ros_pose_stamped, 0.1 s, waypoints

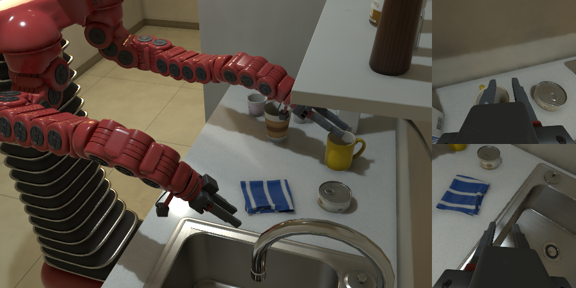R 725 -350 1001, 56 32 -76, 50 -87 0, 32. L 929 -4 1052, 88 -17 -44, -19 -98 -1, 30. Camera 931 -994 1703, -28 76 -59, 95 32 -4
right_pose: {position: {x: 0.7254, y: -0.3504, z: 1.0007}, orientation: {x: -0.907, y: -0.244, z: -0.332, w: 0.090}}
right_gripper: {position: 0.0315}
left_pose: {position: {x: 0.9288, y: -0.0036, z: 1.0516}, orientation: {x: 0.845, y: -0.083, z: 0.526, w: 0.049}}
left_gripper: {position: 0.0300}

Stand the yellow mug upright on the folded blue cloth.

right_pose: {position: {x: 0.7255, y: -0.3498, z: 1.0002}, orientation: {x: -0.907, y: -0.244, z: -0.332, w: 0.090}}
left_pose: {position: {x: 0.9275, y: -0.0057, z: 1.0267}, orientation: {x: 0.846, y: -0.081, z: 0.525, w: 0.048}}
